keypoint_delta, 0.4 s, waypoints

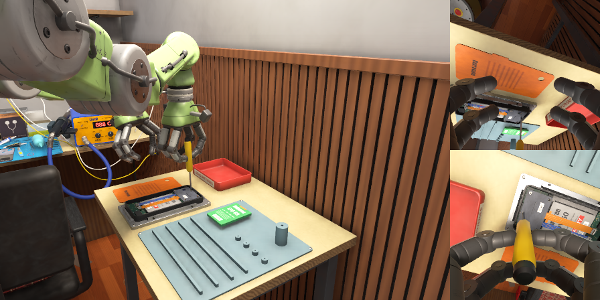R -104 296 761, 0 100 0, -60 0 -80, 11, tips 18 -14 130, 18 13 130, -18 6 129, -18 -6 129. L -225 323 862, 34 90 -26, 60 0 80, 60, tips 19 38 139, 18 -38 138, -18 -38 138, -18 38 138. Base. Camera 1218, 0 34 94, 100 0 0

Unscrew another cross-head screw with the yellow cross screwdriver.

R498501482476500494525500506t500508496i500486492m500489494r500511494 L501500500501501503495501496t500500500i500500500m500500500 B501500500
